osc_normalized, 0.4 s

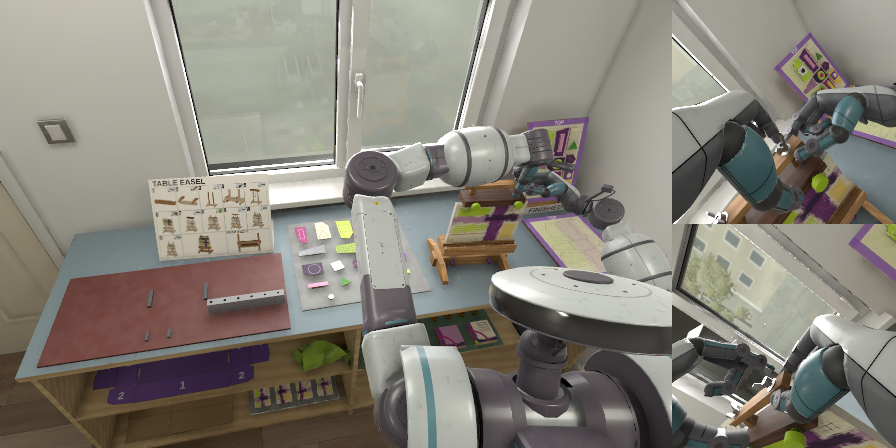R 843 -244 361, 2 100 -4, 100 -2 3, 9, tips 23 38 152, 24 77 154, 9 56 78. L 812 -212 390, 16 -5 -99, -94 31 -17, 49, tips 21 -11 153, 20 -105 155, 9 -54 92. Base. Camera -215 347 1112, 75 0 -67, 2 -100 2

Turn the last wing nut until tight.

[0.000, 0.000, 0.000, 0.000, 0.000, 0.000, 1.00, 0.000, 0.000, 0.000, 0.000, 0.000, 0.000, 0.000, 0.000, 0.000, -0.151, -0.056, -0.002, 0.000, 0.000, 0.000, 0.17, 0.000, 0.000, 0.000, 0.000, 0.000, 0.000, 0.000, 0.000, 0.000, 0.000, 0.000, 0.000]
